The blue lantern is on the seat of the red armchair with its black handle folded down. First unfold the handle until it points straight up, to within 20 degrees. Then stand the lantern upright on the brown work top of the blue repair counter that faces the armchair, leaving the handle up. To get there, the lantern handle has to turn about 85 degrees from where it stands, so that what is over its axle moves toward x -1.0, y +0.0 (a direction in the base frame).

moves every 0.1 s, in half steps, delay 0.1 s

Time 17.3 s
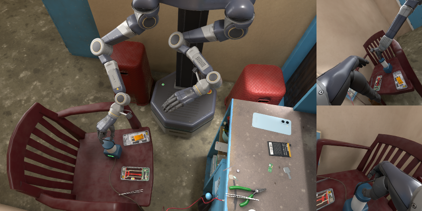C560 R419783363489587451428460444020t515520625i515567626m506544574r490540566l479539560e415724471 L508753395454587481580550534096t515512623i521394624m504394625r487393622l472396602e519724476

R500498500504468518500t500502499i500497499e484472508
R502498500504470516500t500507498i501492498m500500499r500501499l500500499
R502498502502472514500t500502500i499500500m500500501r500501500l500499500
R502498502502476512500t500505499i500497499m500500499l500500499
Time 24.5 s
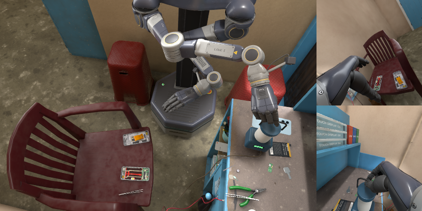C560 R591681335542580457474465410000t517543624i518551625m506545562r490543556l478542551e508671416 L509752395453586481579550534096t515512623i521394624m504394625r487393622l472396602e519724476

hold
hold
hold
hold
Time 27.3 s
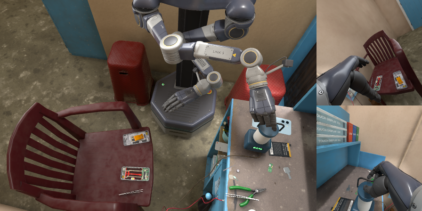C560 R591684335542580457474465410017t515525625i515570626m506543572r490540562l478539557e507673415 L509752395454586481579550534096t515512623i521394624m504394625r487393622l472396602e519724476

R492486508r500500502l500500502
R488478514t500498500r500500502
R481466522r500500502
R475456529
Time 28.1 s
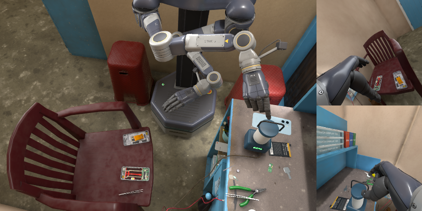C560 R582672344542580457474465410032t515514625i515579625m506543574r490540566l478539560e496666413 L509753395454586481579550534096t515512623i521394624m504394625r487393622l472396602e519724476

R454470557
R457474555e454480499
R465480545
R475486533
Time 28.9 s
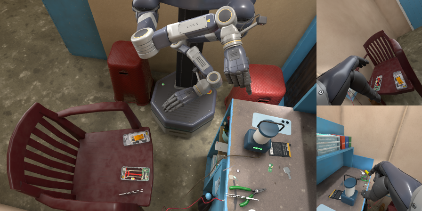C560 R569663360542580457474465410032t515514625i515579625m506543574r490540566l478539560e481661412 L509752395454586481579550534096t515512623i521394624m504394625r487393622l472396602e519724476

hold
hold
hold
R500500504
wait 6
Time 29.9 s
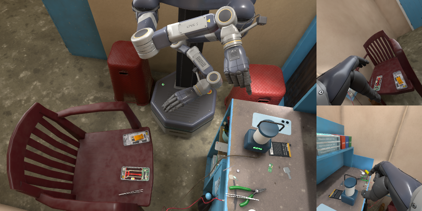C560 R569663361542580457474465410032t515514625i515579625m506543574r490540566l478539560e481661412 L509752395454586481579550534096t515512623i521394624m504394625r487393622l472396602e519724476

hold
hold
hold
hold
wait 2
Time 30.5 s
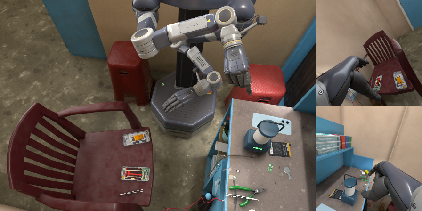C560 R569663361542580457474465410032t515514625i515579625m506543574r490540566l478539560e481661412 L509752395454586481579550534096t515512623i521394624m504394625r487393622l472396602e519724476

hold
hold
hold
hold
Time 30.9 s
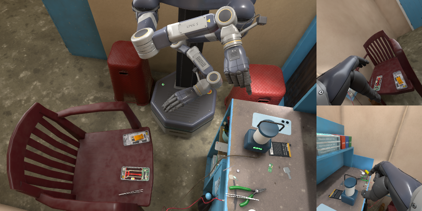C560 R569663361542580457474465410032t515514625i515579625m506543574r490540566l478539560e481661412 L509752395454586481579550534096t515512623i521394624m504394625r487393622l472396602e519724476

done
